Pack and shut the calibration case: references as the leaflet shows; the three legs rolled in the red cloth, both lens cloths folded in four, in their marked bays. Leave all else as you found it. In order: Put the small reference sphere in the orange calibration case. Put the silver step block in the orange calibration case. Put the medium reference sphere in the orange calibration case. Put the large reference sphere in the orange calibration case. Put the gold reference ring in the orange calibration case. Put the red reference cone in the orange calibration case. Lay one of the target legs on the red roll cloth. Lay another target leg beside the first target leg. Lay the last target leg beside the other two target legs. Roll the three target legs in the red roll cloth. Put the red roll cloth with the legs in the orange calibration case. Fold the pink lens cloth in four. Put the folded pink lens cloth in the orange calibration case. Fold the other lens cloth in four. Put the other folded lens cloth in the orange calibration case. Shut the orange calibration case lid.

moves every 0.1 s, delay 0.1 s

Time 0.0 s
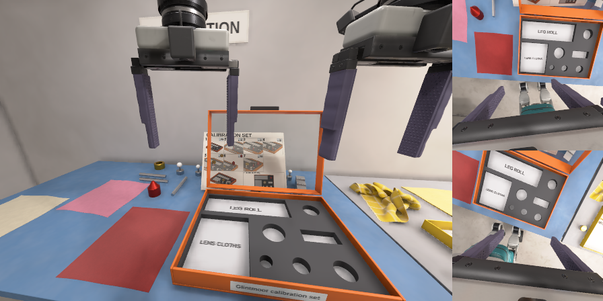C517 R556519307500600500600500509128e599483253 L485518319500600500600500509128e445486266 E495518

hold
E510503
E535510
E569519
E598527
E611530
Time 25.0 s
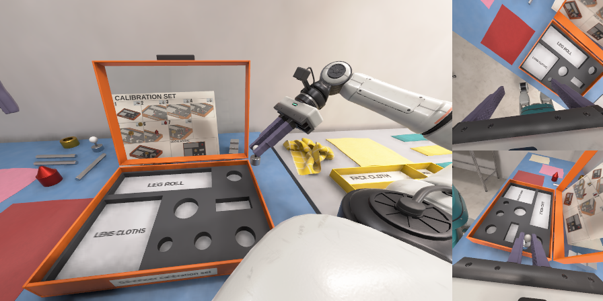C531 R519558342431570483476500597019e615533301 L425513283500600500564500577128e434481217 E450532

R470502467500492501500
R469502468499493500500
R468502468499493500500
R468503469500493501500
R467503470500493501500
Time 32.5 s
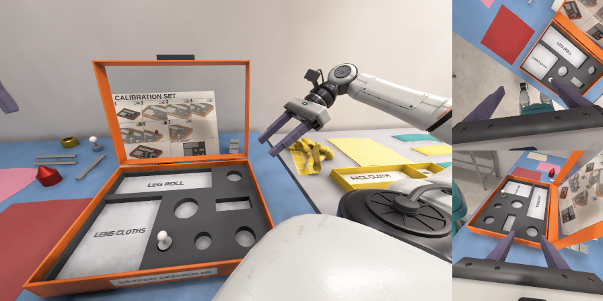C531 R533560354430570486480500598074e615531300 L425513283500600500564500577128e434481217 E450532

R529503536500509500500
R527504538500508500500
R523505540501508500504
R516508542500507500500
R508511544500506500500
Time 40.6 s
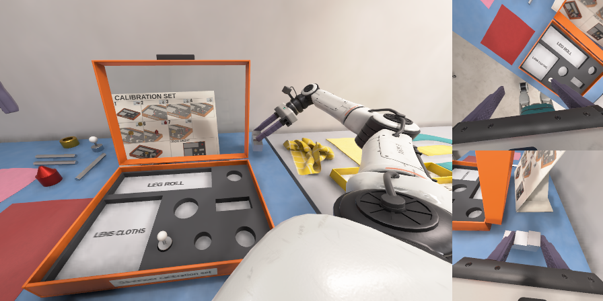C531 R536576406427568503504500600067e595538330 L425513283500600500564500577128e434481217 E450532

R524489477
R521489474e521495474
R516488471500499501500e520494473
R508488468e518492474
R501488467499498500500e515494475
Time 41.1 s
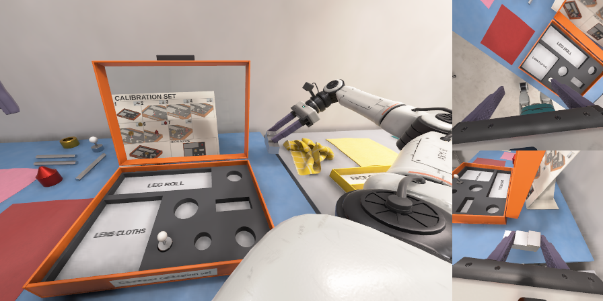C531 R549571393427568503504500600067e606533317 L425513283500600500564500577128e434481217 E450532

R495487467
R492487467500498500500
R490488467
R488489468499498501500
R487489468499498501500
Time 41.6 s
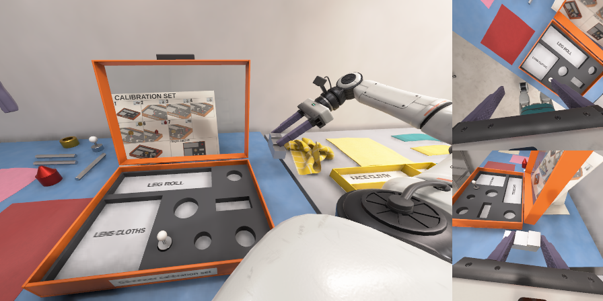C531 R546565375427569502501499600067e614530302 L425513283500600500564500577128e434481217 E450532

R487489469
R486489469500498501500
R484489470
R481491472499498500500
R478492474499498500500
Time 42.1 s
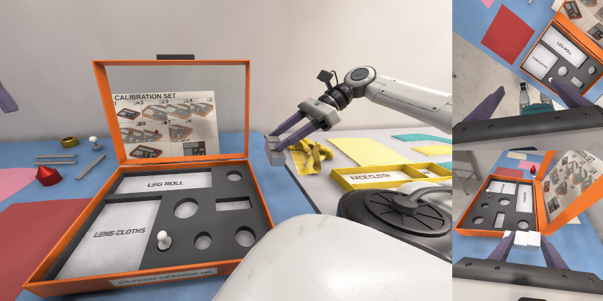C531 R538559358427568500499499600067e618529291 L425513283500600500564500577128e434481217 E450532

R475492477500498501500e500495496
R472493479500498501500
R470495482499498500500
R469495485500498501500
R468496487500498501500
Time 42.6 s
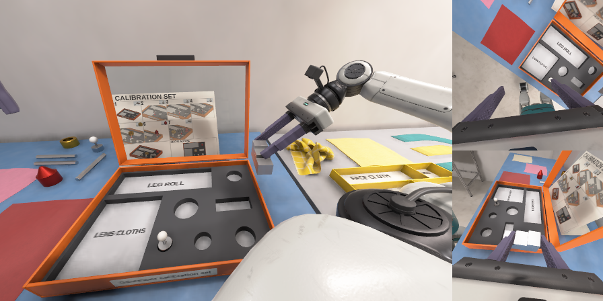C531 R523557345427569497496500600067e618527290 L425513283500600500564500577128e434481217 E450532

R468496488
R467497490500498501500
R466497491500498501500
R466497491
R466497491499498501500
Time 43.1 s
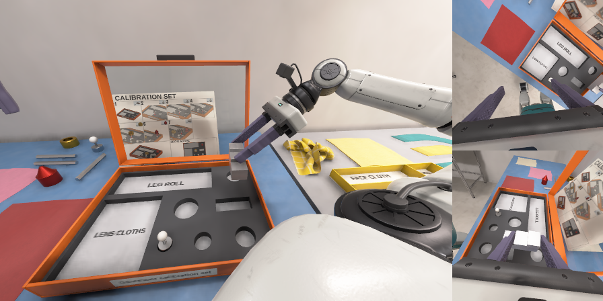C531 R505556339427568495492500600067e614525300 L425513283500600500564500577128e434481217 E450532

R467497491
R467497492500499500500e483499529
R466497491500499501500
R466498491500498501500
R466497491500498501500
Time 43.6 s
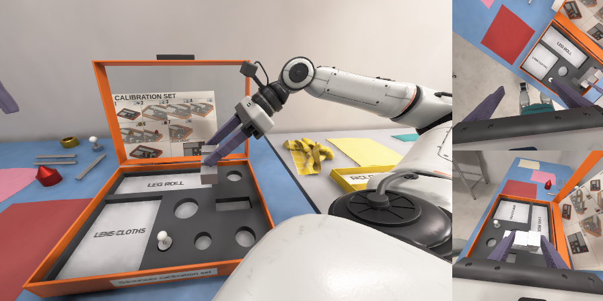C531 R486555334428569493490500599067e605525317 L425513283500600500564500577128e434481217 E450532

R467497491500498501500
R469497492
R472497493499499501500
R478497494
R484497495500499501500
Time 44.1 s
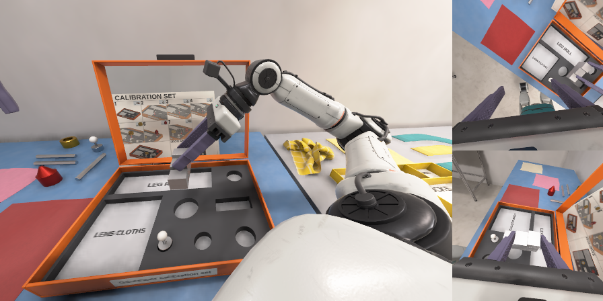C531 R469554330428569491487500599067e583545338 L425513283500600500564500577128e434481217 E450532

R492498497
hold
hold
hold
hold
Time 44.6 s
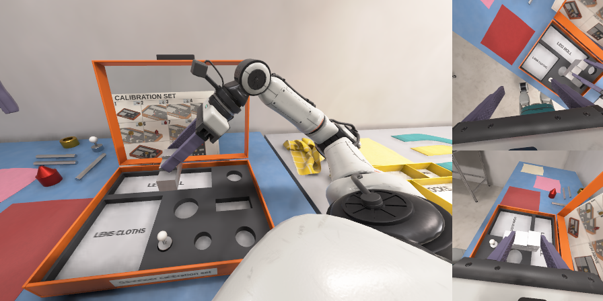C531 R465554329427568490486500599067e576549342 L425513283500600500564500577128e434481217 E450532

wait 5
B500500505
B500500515
B500500527
R499498499 L499500499 B500500538
B500500548
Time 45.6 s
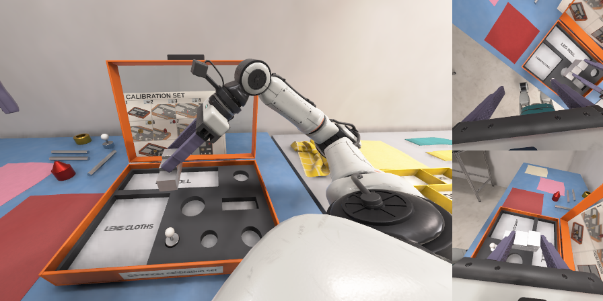C531 R465554329427568490486500599067e578549341 L425513283500600500564500577128e434481218 E450532

B500500556
L500500499 B500500563
R499499500 B500500569
B500500574
L500500499 B500500576
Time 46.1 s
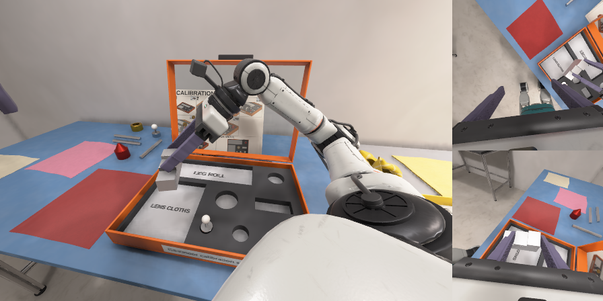C531 R464554329428568490486500599067e579550340 L425513282500600500564500577128e434481219 E450532

R501498499 B500500576
L500499499 B500500575
B500500572
B500500567
B500500560
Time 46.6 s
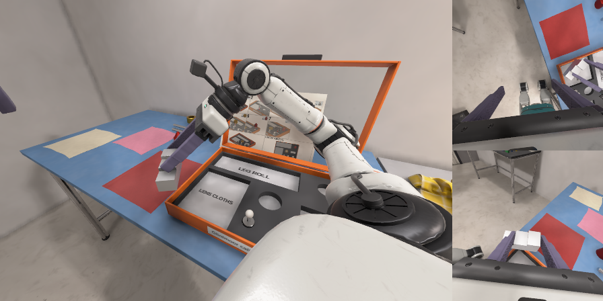C531 R464554328428568490486500599067e579550341 L425513282500600500564500577128e434481218 E450532

L501500500 B500500552
B500500543
B500500533
L501500501 B500500522
B500500511
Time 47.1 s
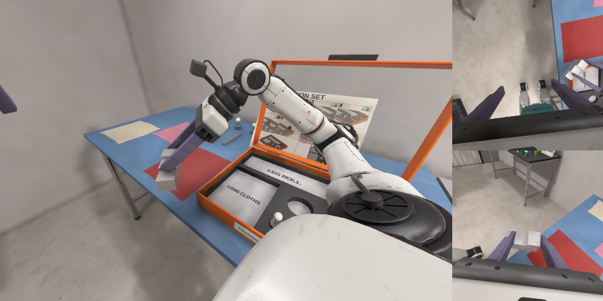C531 R464554328428568490486500599067e576550342 L425513282500600500564500577128e434481217 E450532

R502499501
hold
hold
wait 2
B503500500
B509500500
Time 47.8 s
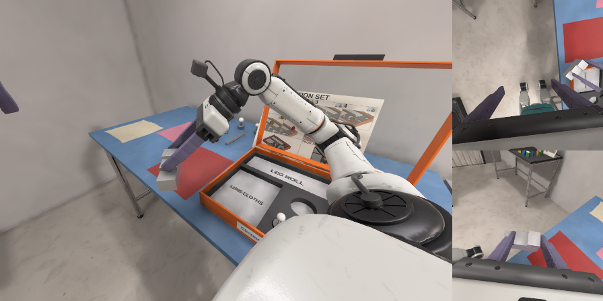C531 R465554329428568490486500599067e576549342 L425513283500600500564500577128e434481217 E450532

B517500501
B525500501
B532500501
B539500501
B546500501
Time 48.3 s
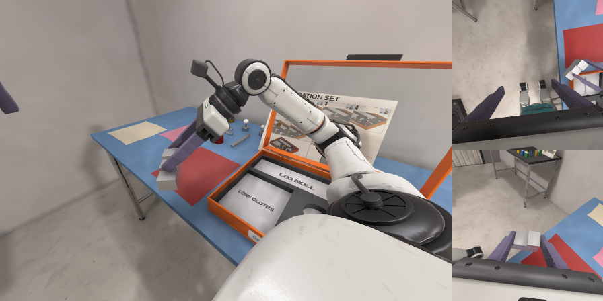C531 R465554329427568490486500599067e576549342 L425513283500600500564500577128e434481217 E450532

B552500502
B556500502
B560500502
B564500502
B567500502
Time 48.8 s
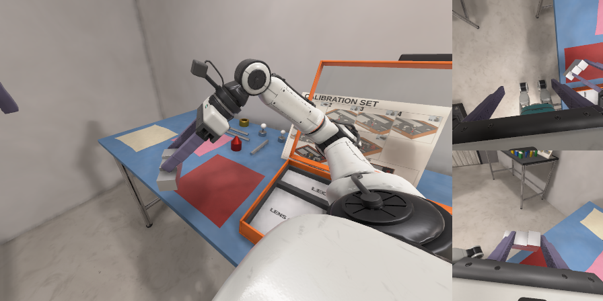C531 R465554329427568490486500599067e576549342 L425513283500600500564500577128e434481217 E450532

B569500502
B570500502
B569500502
B568500502
B566501502
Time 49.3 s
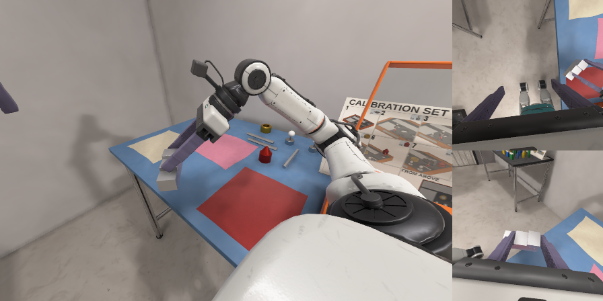C531 R465554329428568490486500599067e576549342 L425513283500600500564500577128e434481217 E450532

B563501502
B560500502
B555500502
B550500501
B544500501
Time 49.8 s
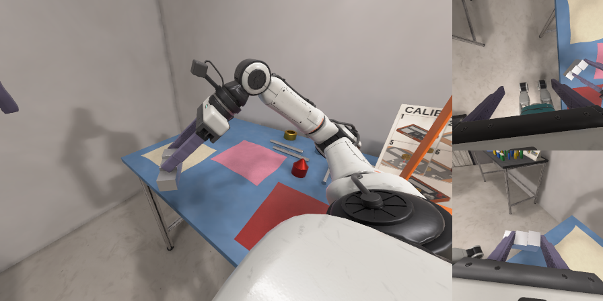C531 R465554329428568490486500599067e576549342 L425513283500600500564500577128e434481216 E450532

B537500501
B530500501
B523500501
B515500501
B507500500
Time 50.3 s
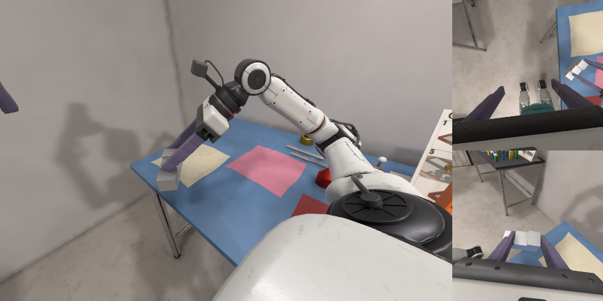C531 R465554329428568490486500599067e576549342 L425513283500600500564500577128e434481217 E450532

hold
hold
hold
hold
hold
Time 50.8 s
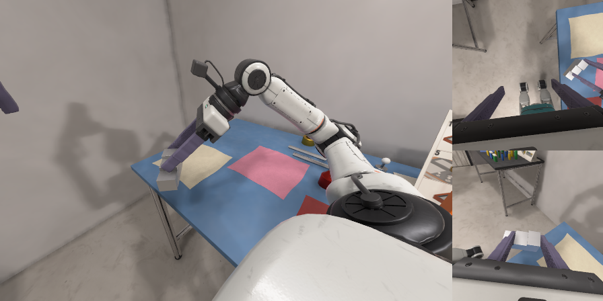C531 R465554329427568490486500599067e576549342 L425513283500600500564500577128e434481217 E450532

B500500499
B500500495
B500500490
B500500486
B500500482
B500500477
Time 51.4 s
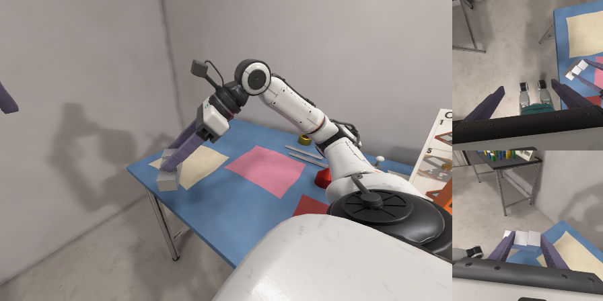C531 R465554329427568490486500599067e576549342 L425513283500600500564500577128e434481217 E450532

R501499500 L501500500 B500500472
B500500468
B500500464
B500500461
B500500457
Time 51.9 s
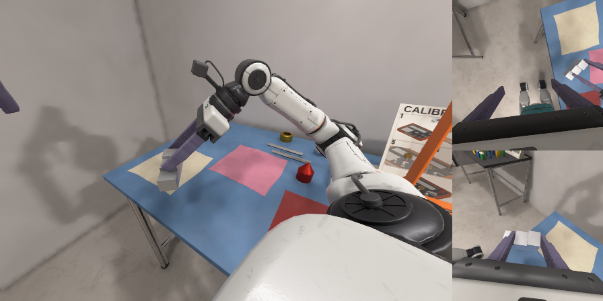C531 R465554329427568490486500599067e576549342 L426513283500600500564500577128e434481217 E450532

B500500452
R501499500 B500500448
L500500501 B500500445
R501498500 B500500442
B500500439
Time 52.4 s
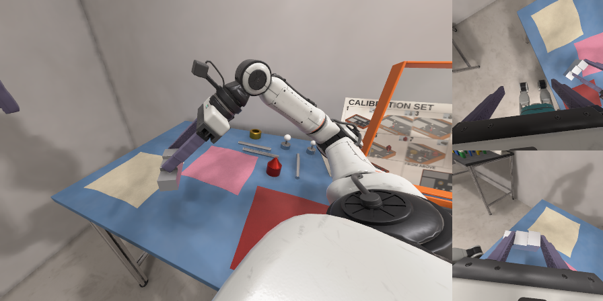C531 R465554329427568490486500599067e577549342 L426513283500600500564500577128e434481217 E450532

B500500436
B500500433
L501499500 B500500430
B500500427
B500500425
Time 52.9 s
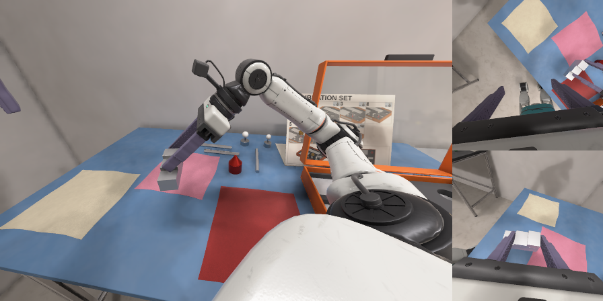C531 R465554329427568490486500599067e577549342 L426513283500600500564500577128e434481217 E450532

B500500423
B500500421
B500500420
R501499500 B500500419
B500500417
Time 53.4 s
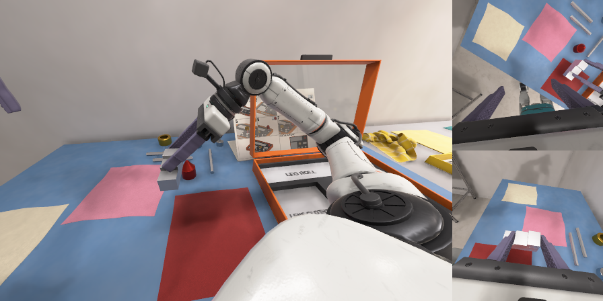C531 R465554329427568490486500599067e577549342 L426513283500600500564500577128e434481217 E450532

B500500416
B500500415
B500500415
B500500415
B500500415
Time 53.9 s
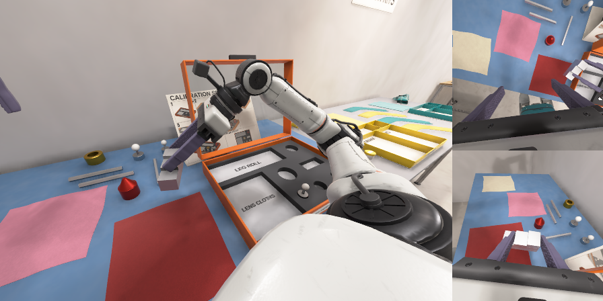C531 R465554329427568490486500599067e577549341 L426513283500600500564500577128e434481217 E450532

B500500414
B500500415
B500500416
B500500417
B500500418
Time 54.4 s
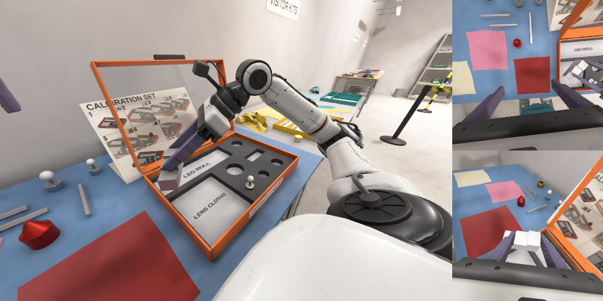C531 R465554329427568490486500599067e577549341 L426513283500600500564500577128e434481217 E450532

B500500420
B500500422
B500500423
B500500425
B500500428
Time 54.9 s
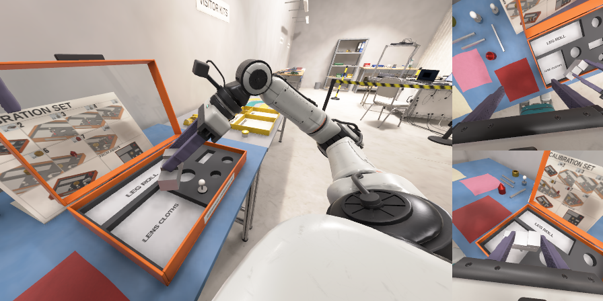C531 R465554329427568490486500599067e577549341 L426513283500600500564500577128e434481217 E450532

B500500430
B500500433
B500500436
L500500499 B500500439
B500500442
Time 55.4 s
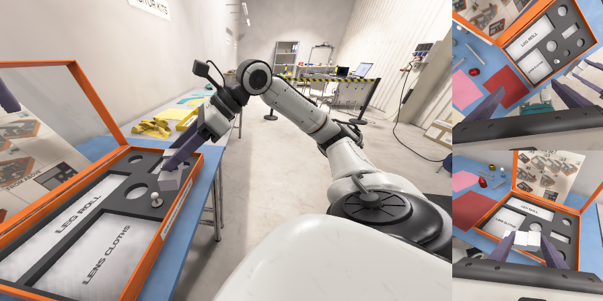C531 R465554329427568490486500599067e577549341 L426513283500600500564500577128e434481217 E450532

B500500445
R499499499 B500500448
B500500452
B500500457
B500500461
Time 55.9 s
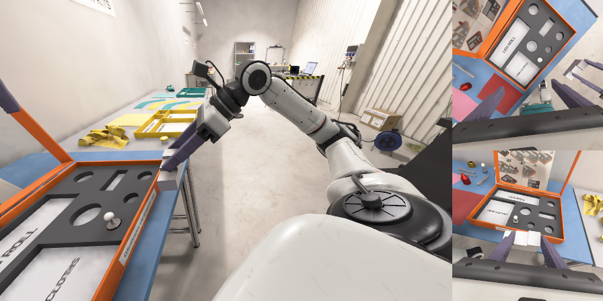C531 R465554329427568490486500599067e577549342 L426513283500600500564500577128e434481217 E450532

B500500465
B500500468
B500500473
L499500499 B500500477
B500500482
